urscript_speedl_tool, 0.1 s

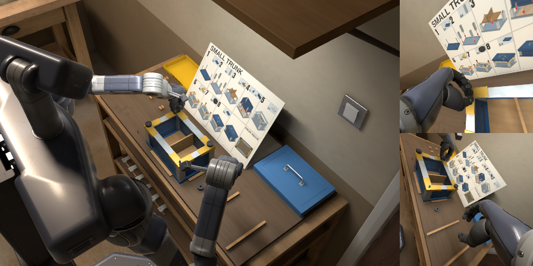R 65 1004 665, 0 100 0, 25 0 97, 34, tips 15 22 124, 23 71 126, 7 72 125, -10 40 66, -21 39 59. L -88 1083 1055, 0 100 0, -48 0 -88, 17, tips 15 -30 124, 24 -62 126, 6 -62 125, -10 -40 65, -21 -39 58. Base. Camera 1222, 0 76 65, 100 0 0

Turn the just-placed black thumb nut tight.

speedl(in_tool([0.000, 0.000, 0.000, 0.00, 0.00, 0.00]), a=5) # right
rq_move(164) # right
set_thumb([0.000, 0.000, 0.000]) # right
set_index([0.000, 0.000, 0.000]) # right
set_middle([0.000, 0.000, 0.000]) # right
set_ring([0.000, 0.000, 0.000]) # right
set_little([0.000, 0.000, 0.000]) # right
speedl(in_tool([-0.004, -0.004, -0.004, -0.01, 0.00, 0.43]), a=5) # left
rq_move(252) # left
set_thumb([-0.002, 0.020, 0.007]) # left
set_index([0.000, 0.000, 0.000]) # left
set_middle([-0.009, -0.007, 0.003]) # left
set_ring([0.000, 0.000, -0.011]) # left
set_little([0.000, 0.000, 0.000]) # left
set_base([0.000, 0.000, 0.00])
